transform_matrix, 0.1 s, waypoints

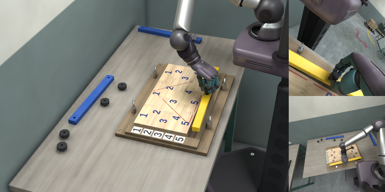R 192 278 98, 0 0 -100, -99 -17 0, 17, tips 14 31 125, 21 65 126, 4 62 126, -10 40 66, -21 39 59. Base. Camera -345 1691 1148, 41 -70 -59, -87 -49 -2
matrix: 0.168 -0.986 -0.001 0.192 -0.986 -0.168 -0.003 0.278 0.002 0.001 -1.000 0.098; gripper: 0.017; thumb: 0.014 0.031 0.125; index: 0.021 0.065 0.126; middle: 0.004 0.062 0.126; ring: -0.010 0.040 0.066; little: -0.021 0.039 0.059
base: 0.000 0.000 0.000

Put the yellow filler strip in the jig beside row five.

matrix: 0.145 -0.989 -0.010 0.191 -0.989 -0.144 -0.019 0.279 0.017 0.013 -1.000 0.087; gripper: 0.003; thumb: 0.017 0.046 0.120; index: 0.020 0.051 0.122; middle: 0.004 0.061 0.125; little: -0.021 0.040 0.060
